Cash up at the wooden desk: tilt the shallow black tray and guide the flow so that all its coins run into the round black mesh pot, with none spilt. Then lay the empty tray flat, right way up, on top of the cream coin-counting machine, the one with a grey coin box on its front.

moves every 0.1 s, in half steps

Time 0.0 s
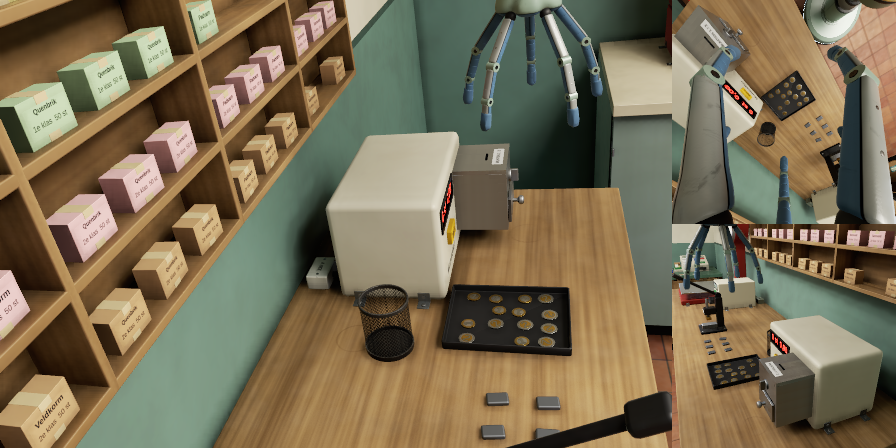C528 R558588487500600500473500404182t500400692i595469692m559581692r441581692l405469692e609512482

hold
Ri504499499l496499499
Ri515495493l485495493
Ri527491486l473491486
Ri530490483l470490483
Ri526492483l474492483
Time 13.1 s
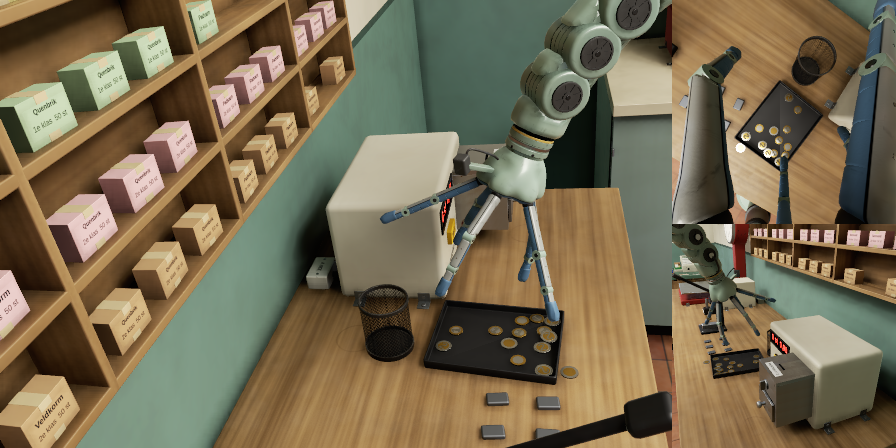C528 R526637452455589494551531580182t500400692i639455665m559581692r441581692l361455665e603534462

hold
R525518497507494489500t500512500m497496500r503496500
R550536492514486475500t500514500m493491499r507491500
R562544490519484470500t500511500r507491500
R559542491519484470500t500506500m494492500r506491500
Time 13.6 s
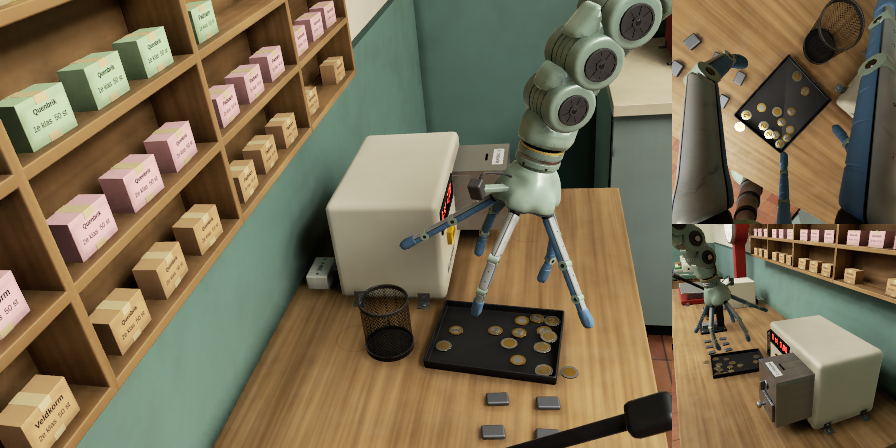C528 R538645451471596500547514587163t500413691i639455665m552572691r448571692l361455665e602536458

R560542490517484470500t500505500m493491500r507491500
R562544490517484470500t500505500m493490500r507491500
R560544490519484470500t500505500m497497500r502497500
R558544489519484470500t500507500m497496500r502497500
R560544490519484470500t500498500i499500500
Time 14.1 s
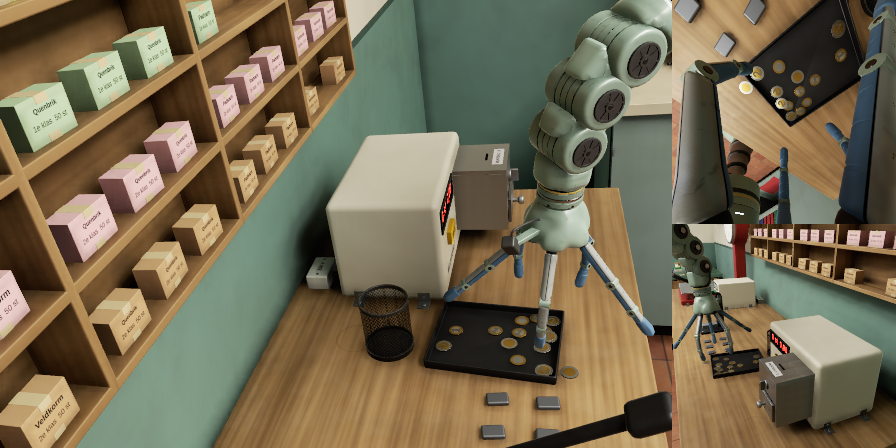C528 R555656449496599514534488593141t500423692i639455665m545562691r455562692l361455665e598544448

R559542491515484471500t500505501i497501503m493490500r507491500l503501503
R536528493508490482500t500501500i500500499m500499500r501499500l501500500
Rt500505500i501500500m499499500r501498500
Rt500501499i501500499m503504500r498503500l497499497
Rl497499497
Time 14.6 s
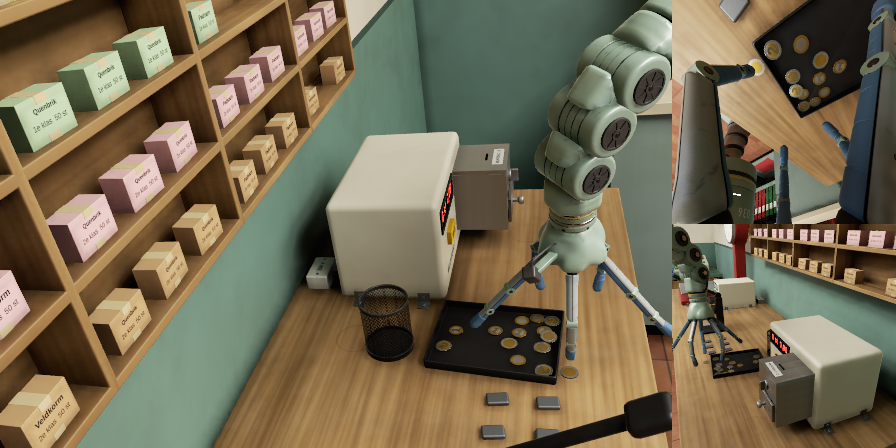C528 R562661449505598520526480594133t500426692i637456667m542558692r458558692l367457671e596550443

Rl497499497
Rl495498495
R500502500l495498495
R500518506502500499500
R500532513l495498495
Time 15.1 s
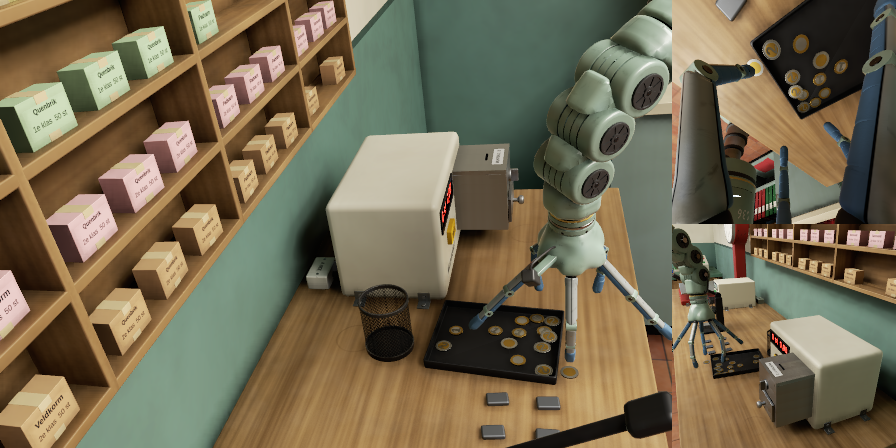C528 R562663450506598520526479594136t500426691i638455666m544560692r457559692l366457670e596551444

R502534510l495498495
R501528504
R502522499l496499496
R500518500
R504510500
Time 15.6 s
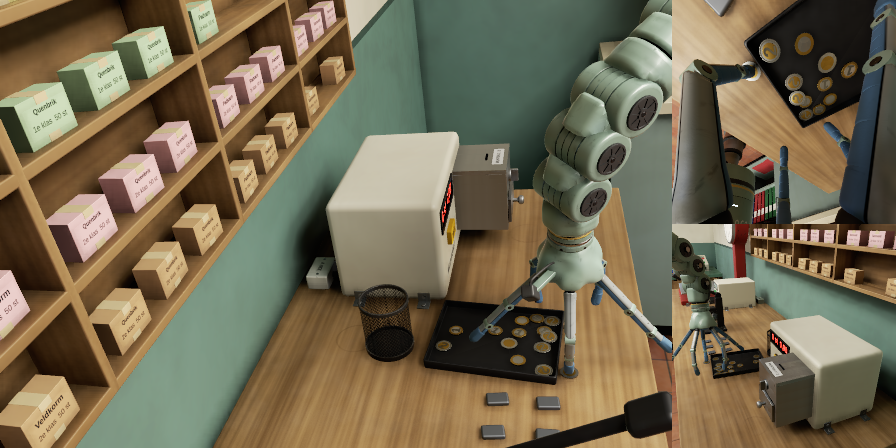C528 R562669450506598520526479594135t500426691i638455666m544560692r457559692l365456668e594556444

R511504500
R521504499
R531504497t500499501
R535504496
R537502497
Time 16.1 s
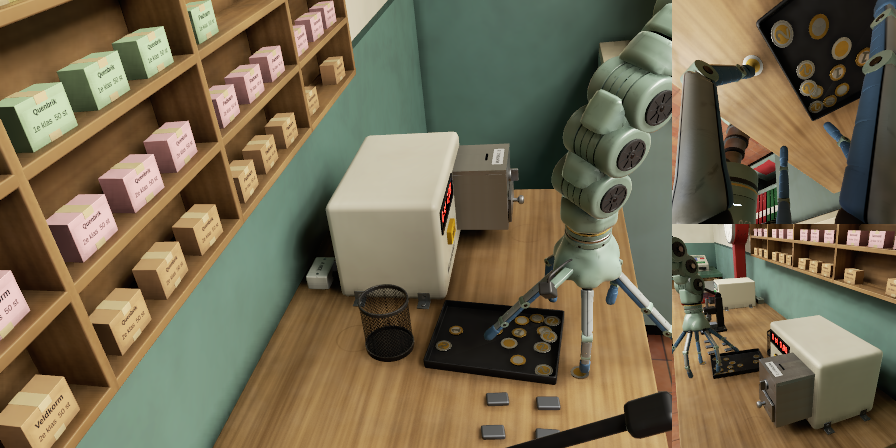C528 R569669450505598519527480594135t500426692i638455666m544560692r457559692l365456668e597553443

R526504497
R516502498
R508498499
R504488499
R500474500
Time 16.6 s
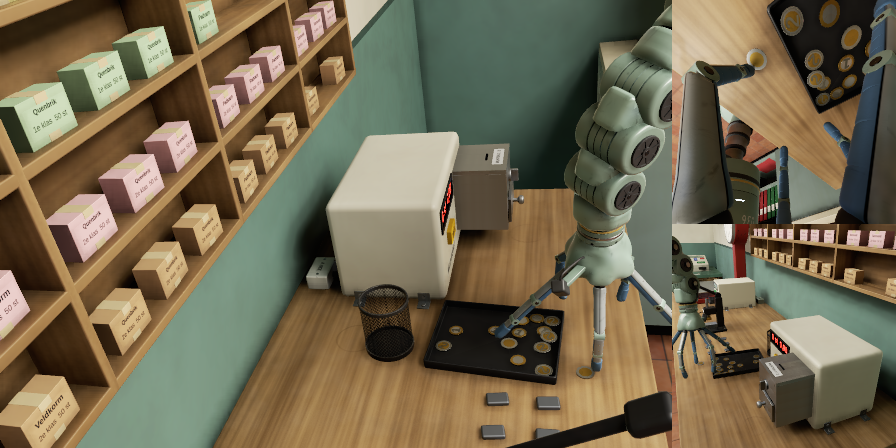C528 R572667449505598520527479594136t500425692i638455666m544560692r457559692l365456668e600550441

R500466500
R499476498
R499490498
hold
hold
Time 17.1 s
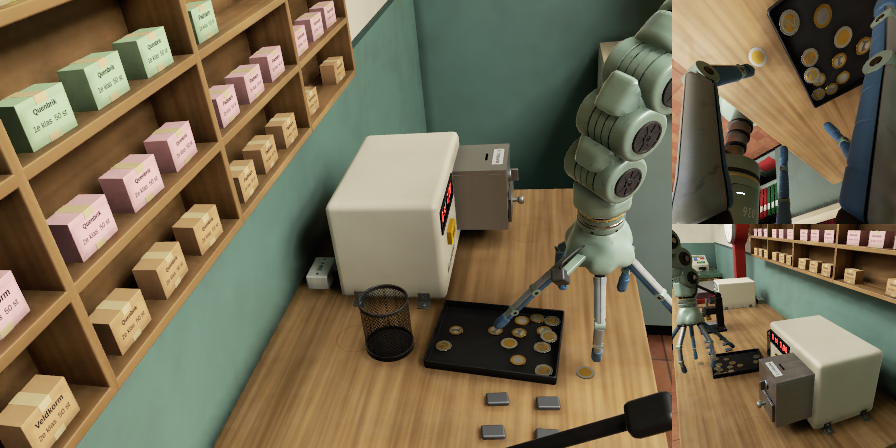C528 R572663449506598520526479594136t500425692i638455666m544560692r457559692l365456668e601547441

hold
R493502486494502502500t500506500m497496500r503496500l497499497
R485506471489504504500t500512500m494491500r506492500
R480506465486504503500t500511500m493490500r507491500
R480506463486502503500t500507500m493490500r507491500
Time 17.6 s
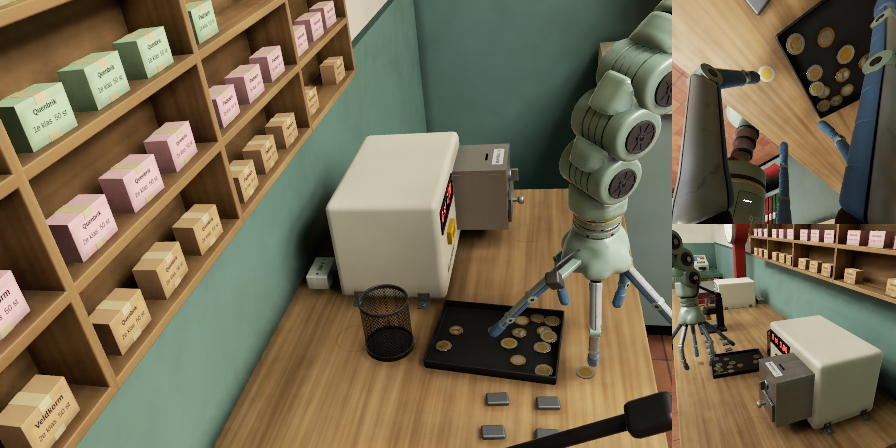C528 R568664443504599513529487595114t500437692i638455666m537551692r463551692l365456668e600548442

R480508463485502506500t500504500m493490500r507491500
R482508464485504506500t500504500m493490500r507491500
R481508466485504506500t500506500m493490500r507490500
R483508466487504505500t500508500m493490498r507490499
R490504478493502503500t500509500m493490490r507490491
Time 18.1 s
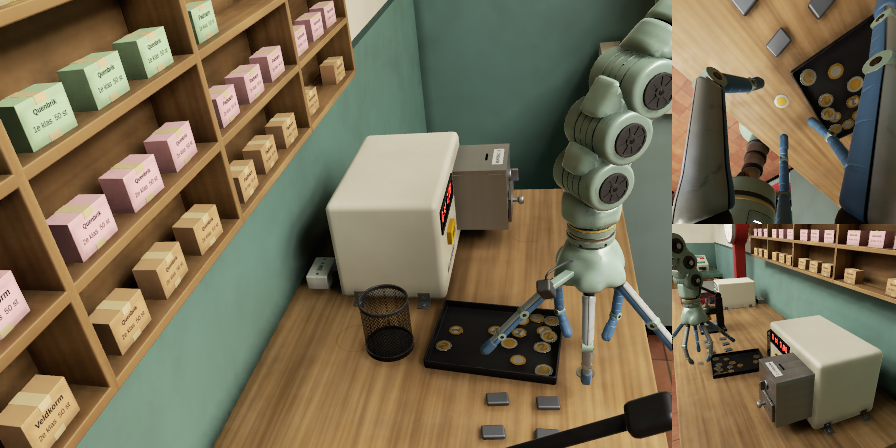C528 R564666433500600501532499595082t500446692i638455666m525535690r474536691l365456668e598549443

Rt500512499m493491482r507490482
Rt500512495m493491477r507491476
Rt500512487m494492484r506492483
Rt500510482m498497493r502497492
Rt500512480m498498499r502498499
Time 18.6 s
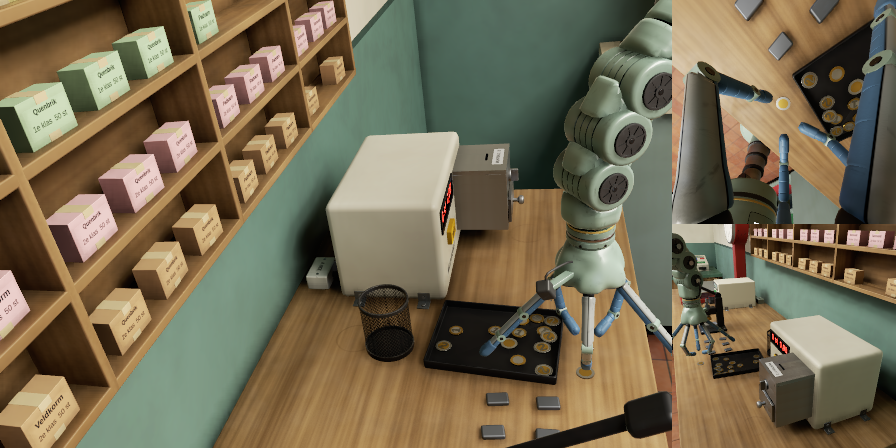C528 R563666433500600500532500595047t500466675i638455666m516522666r484522665l365456668e598550443

Rt500510487m498497500r502497500
Rt500507496m500499500r500499500
Rt500498506i498501502m498497498r502497498l498499498
Rt500494504i500500499m500499500r501499500l497499497
Rt500500496i500500499
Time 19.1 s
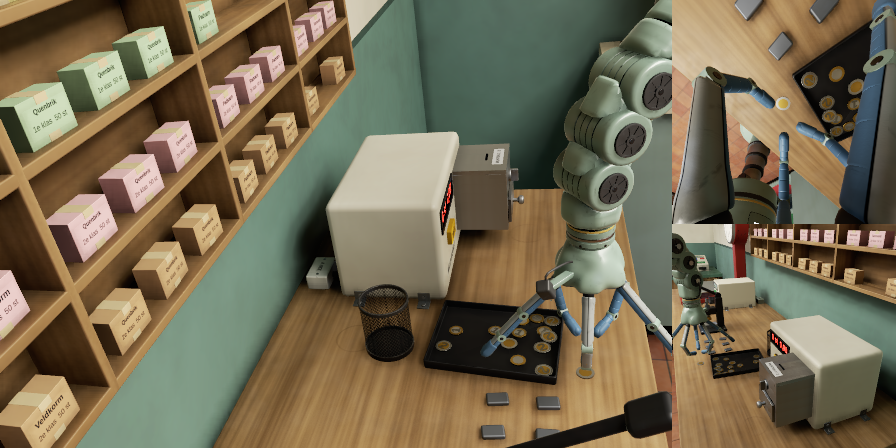C528 R563666433500600500532500595040t500469671i637456666m514519665r486519665l365456669e598550443

hold
Rt500504496
Rt500502499i501500500
R500506500500506500500t500503500l496499496
R498518501501520504500
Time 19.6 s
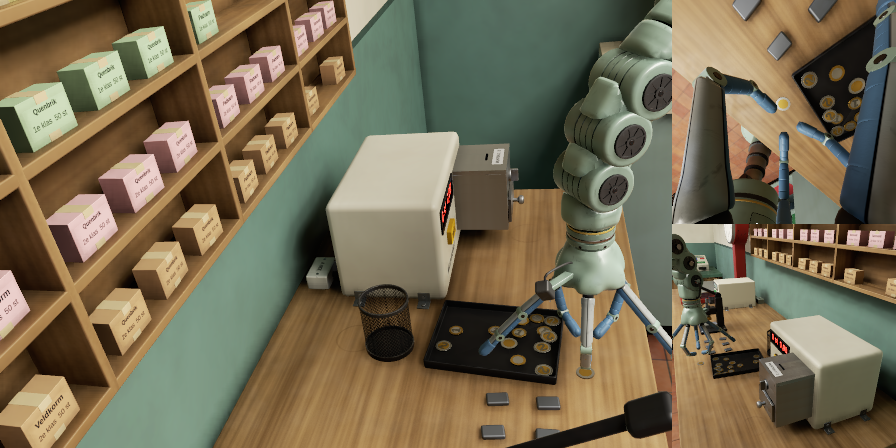C528 R563667433500600500536500593036t500475665i639455665m514520665r486519665l365456668e598550443

R498528501502532506500
R500534500503536507500
R503534501502528506500
R503530501501514504500
R498526501
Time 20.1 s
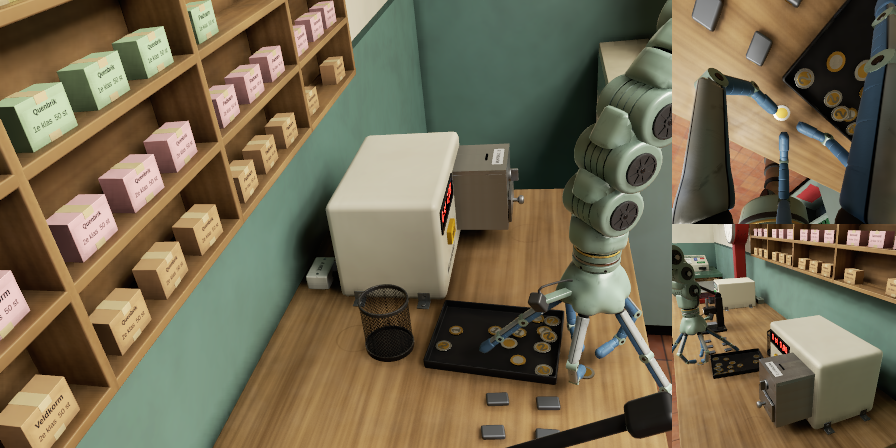C528 R563676433496600503556500583036t500476665i639455665m514520665r486519665l365456668e598555440

R500522500
R502518499
R503516501
R501514502
hold
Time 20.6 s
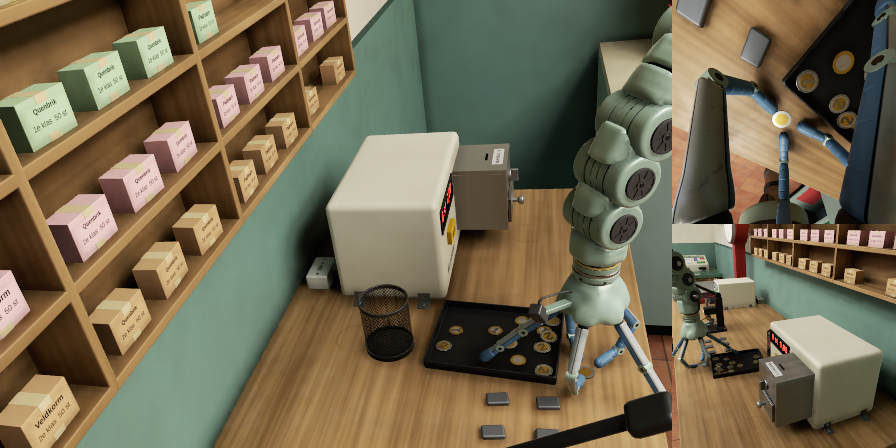C528 R563680433496600503556500583036t500476665i639455665m514520665r486519665l365456668e597559440

hold
hold
Rt500501500m499498500r501499500l497499497
Rt500504500m497496500r503496500
Rm497496500
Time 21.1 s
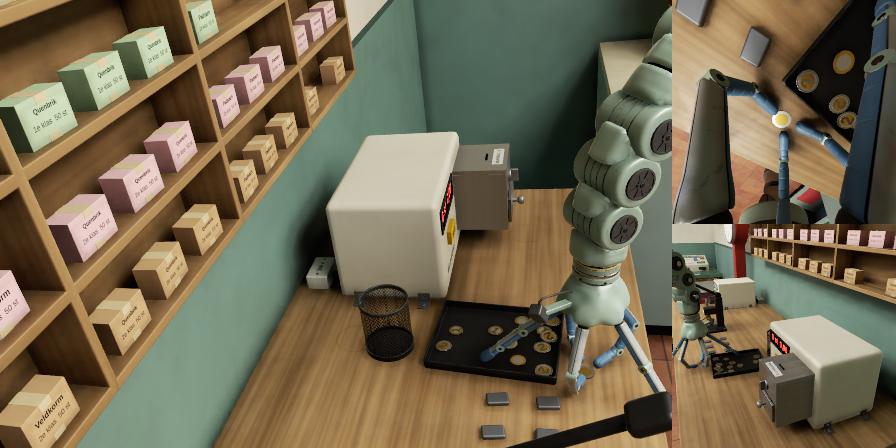C528 R563680433495600503555500583030t500479665i639455665m512517665r488517665l365456668e597559440

Rt500504500m497496500r503496500
Rt500503500m497496500r503496500
Rm497496500
Rt500503500m497496500r503496500
Rt500498500m497496500r500501500
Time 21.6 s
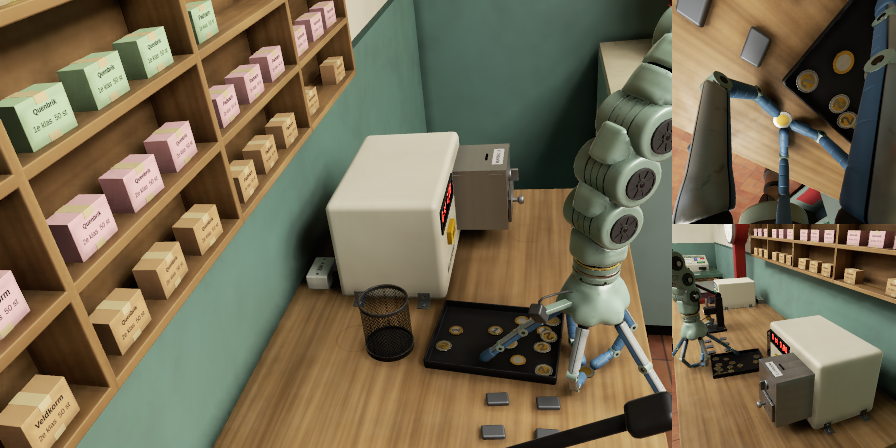C528 R563680433495600503555500583020t500482666i639455665m509512666r491513666l365456668e597559440

Rt500500499i499500501m499499499r501499499
Rt500503498i494502505m498498498r502498499l500500499
Ri491503508m500500499l504501503
Ri491503508m499499500l504501503
Ri491503507m499498499l501500501
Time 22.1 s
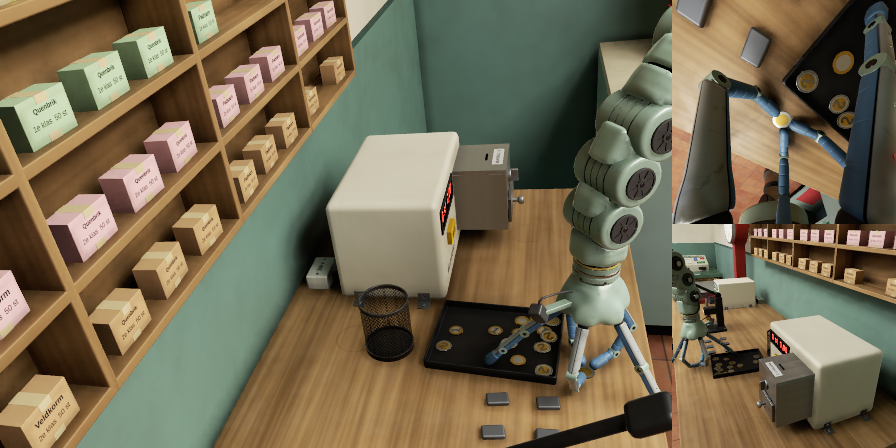C528 R563680433495600503555500583020t500481665i632457671m508511665r491513665l373459675e597559440

Rr502497499l499500499
Rt500504498i492503506r502497498
Ri491503507m498497498r502496498l502501501
Rt500505498i491503507l507502505
Rr502496498l509503507
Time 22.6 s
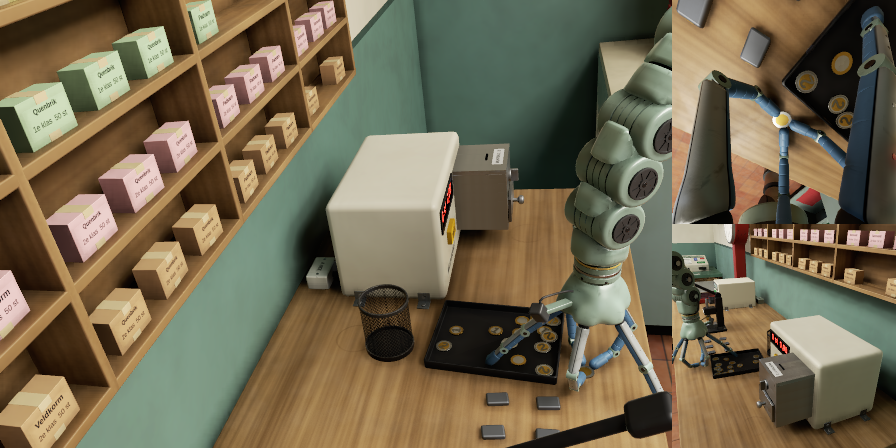C528 R563680433494600503555501583020t500482666i630458673m508511666r491513665l375460677e597559440

R502496499i491503507l509503506
R500488500i491503507l507502505
R497482499i491503507r502496497l505501503
R497480499i491503506r502496497l505502503
R497480499
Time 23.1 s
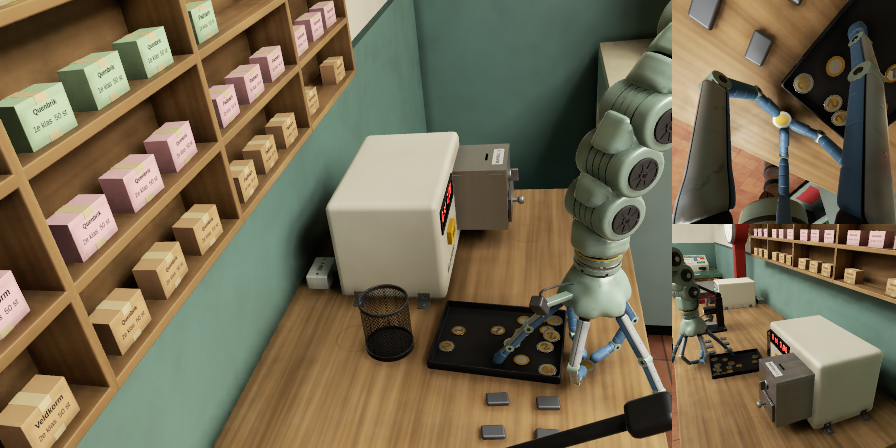C528 R563676433495600503555500583020t500482666i618462682m508511665r491513665l382462682e598556440

R500480500i496501502r502496498l505502503
R498476501i496501502r502496498l505502503
R500472500i495501502r502495498l505502503
R500480500i495502502r502495498
R500492500i496501502r502495498l503501501
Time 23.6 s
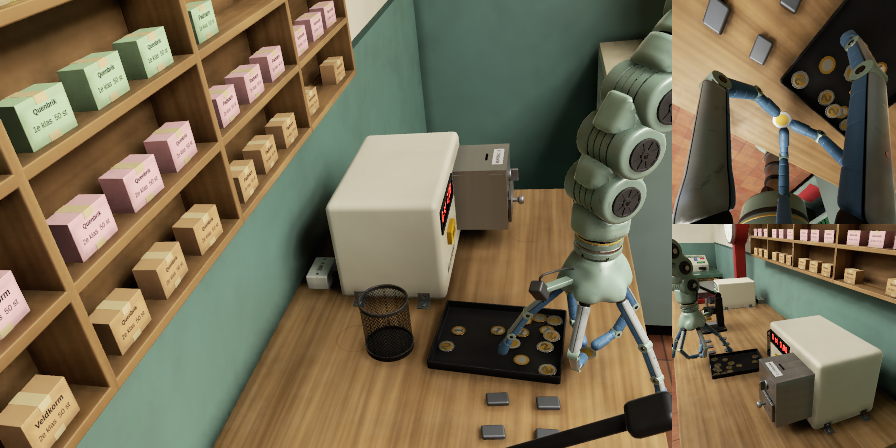C528 R563670433495600503555500583020t500482666i610464685m508511665r491513665l389464685e599552441

Rr502495498
Rr502495498l502501500
R498500501r502495498
R486488507499496498500r502495498
R475474518499490498500r502495498
